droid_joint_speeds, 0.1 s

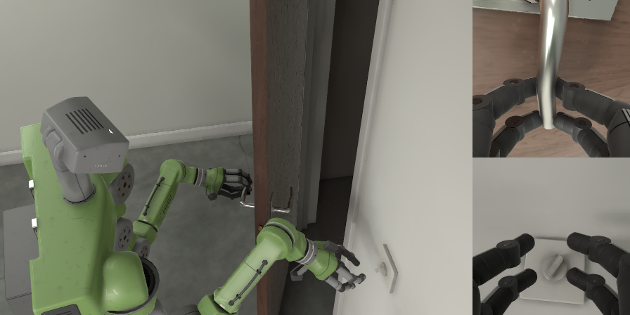R joints -13 -19 85 68 126 107 67, 615 -160 1211, 74 -18 -65, 15 98 -11, 28, tips 18 -22 147, 18 22 147, -18 22 147, -18 -22 147. L joints 51 -16 25 96 89 -88 -39, 510 381 1009, 90 -26 -36, -36 6 -93, 0, tips 19 4 144, 18 -11 144, -18 -14 146, -18 9 145. Torso joints 797. Camera 133 -881 2442, 19 69 -70, 95 -30 -4

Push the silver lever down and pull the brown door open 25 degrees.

[0.00, 0.00, 0.00, 0.00, 0.00, 0.00, 0.00, 0.78, 0.000, 0.000, 0.000, 0.000, 0.000, 0.000, 0.000, 0.000, 0.000, 0.000, 0.000, 0.000, 0.29, 0.03, -0.01, -0.01, 0.32, -0.35, -0.28, 1.00, 0.000, 0.000, 0.000, 0.000, 0.000, 0.000, 0.000, 0.000, 0.000, 0.000, 0.000, 0.000, 0.000]
